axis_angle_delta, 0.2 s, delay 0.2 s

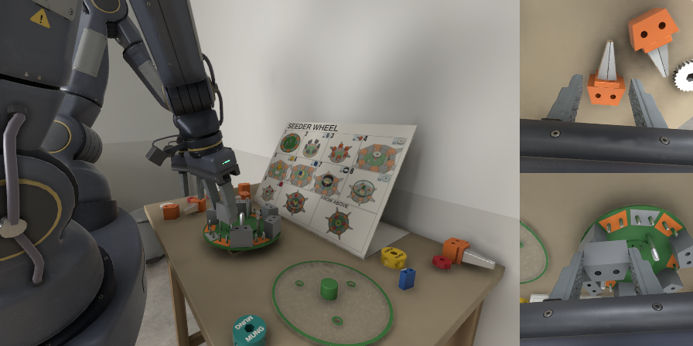R 333 -47 117, 24 5 -97, -23 97 -1, 45. L 337 229 64, 0 0 -100, -59 81 0, 49. Base. Camera 175 -487 300, 47 85 -24, 87 -49 -2

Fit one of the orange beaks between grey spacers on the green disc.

right position: -2.1 5.1 -2.2; rotation: 0.03 0.01 -1.00 9.1; gripper: 3.5
left position: 0.0 0.1 0.0; rotation: -0.99 -0.11 -0.10 0.1
base: 0.0 0.0 0.0
